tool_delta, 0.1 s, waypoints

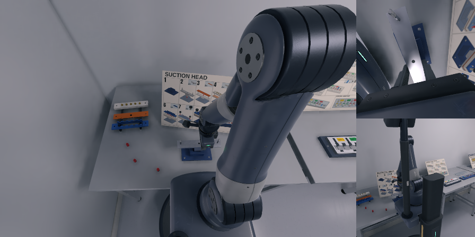R 114 647 297, 0 100 0, -3 0 100, 36. Base. Head -2 56. Camera 744, 0 83 56, 100 0 0

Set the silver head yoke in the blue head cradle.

R498501499500500501464 B500500500 E502498
